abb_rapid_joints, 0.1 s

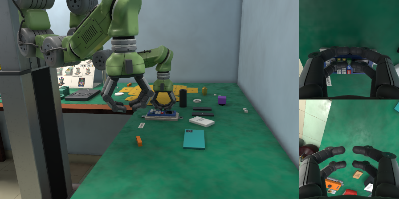R joints 32 -7 76 49 106 164 47, 450 -429 200, 0 0 -100, 90 44 0, 14, tips 18 -15 130, 18 15 130, -18 14 130, -18 -14 130. L joints -13 -12 50 62 45 -126 -123, 474 108 30, -1 0 -100, 100 0 -1, 0, tips 18 8 130, 18 -6 130, -18 -10 131, -18 11 131. Torso joints 699. Base. Camera 614 -1017 398, -17 95 -27, 98 17 -3
T_ROB_R: MoveAbsJ [32.2,-7.4,76.3,49.1,105.9,163.9,47.5], vmax, fine, tool0;
T_ROB_R: g_MoveTo 13.6;
T_ROB_R: Set_thumb [18.3,-14.8,130.4];
T_ROB_R: Set_index [18.4,14.8,130.3];
T_ROB_R: Set_middle [-18.4,14.3,130.2];
T_ROB_R: Set_ring [-18.4,-14.3,130.2];
T_ROB_L: MoveAbsJ [-12.8,-11.6,50.2,62.1,44.8,-126.4,-122.7], vmax, fine, tool0;
T_ROB_L: g_MoveTo 0.0;
T_ROB_L: Set_thumb [18.4,7.7,129.9];
T_ROB_L: Set_index [18.4,-5.7,129.8];
T_ROB_L: Set_middle [-18.4,-10.0,131.0];
T_ROB_L: Set_ring [-18.4,11.1,131.0];
Set_torso [698.8];
Set_base [0.0,0.0,0.0];

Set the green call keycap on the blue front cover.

T_ROB_R: g_MoveTo 14.1;
T_ROB_R: Set_thumb [18.3,-15.5,130.3];
T_ROB_R: Set_index [18.4,14.9,130.2];
T_ROB_R: Set_middle [-18.4,14.4,130.1];
T_ROB_R: Set_ring [-18.4,-14.4,130.1];
T_ROB_L: MoveAbsJ [-12.7,-11.6,49.9,62.2,44.6,-126.1,-122.9], vmax, fine, tool0;
T_ROB_L: g_MoveTo 0.1;
T_ROB_L: Set_thumb [18.4,7.1,129.1];
T_ROB_L: Set_index [18.4,-3.9,128.3];
T_ROB_L: Set_middle [-18.4,-5.3,128.7];
T_ROB_L: Set_ring [-18.4,6.2,128.6];
